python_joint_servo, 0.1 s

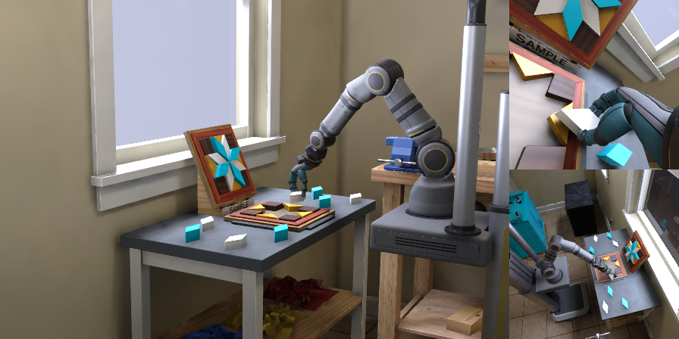R joints -14 28 -29 111 6 9 17, 531 -113 65, 0 1 -100, 87 -49 -1, 35, tips 13 15 105, 18 62 105, 4 62 105. Torso joints 514. Base. Camera -438 1891 527, 49 -86 -17, -87 -49 1
arm.servo_j([-0.250, 0.495, -0.509, 1.945, 0.098, 0.151, 0.294])
arm.gripper.move(0.035)
arm.move_thumb(0.013, 0.015, 0.105)
arm.move_index(0.018, 0.062, 0.105)
arm.move_middle(0.004, 0.062, 0.105)
torso.move(0.514)
base.move(0.000, 0.000, 0.000)

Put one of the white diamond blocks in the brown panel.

arm.servo_j([-0.701, 0.601, -0.864, 1.976, 0.125, 0.239, 0.618])
arm.gripper.move(0.020)
arm.move_thumb(0.013, 0.020, 0.104)
arm.move_index(0.018, 0.059, 0.104)
arm.move_middle(0.004, 0.061, 0.105)
